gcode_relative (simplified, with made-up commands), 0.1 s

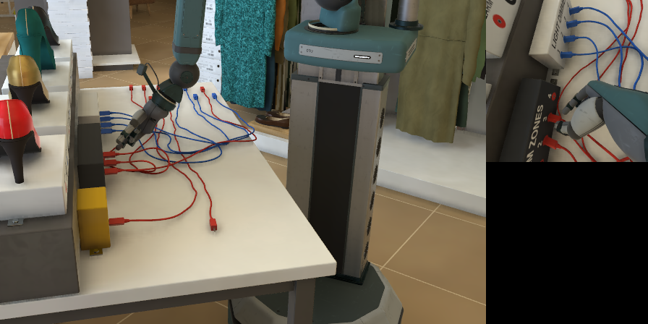R 414 -428 55, 86 -29 -43, -51 -44 -74, 9, tips 16 30 124, 15 63 125, 7 44 63. Base. Camera 1583 372 628, -85 -34 -41, -38 93 2

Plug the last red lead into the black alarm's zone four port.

G91 G1 X4.9 Y14.7 Z4.5 A-1.3 B0.9 C3.0 S8.7
M100 (middle) 0.0 -3.0 2.7
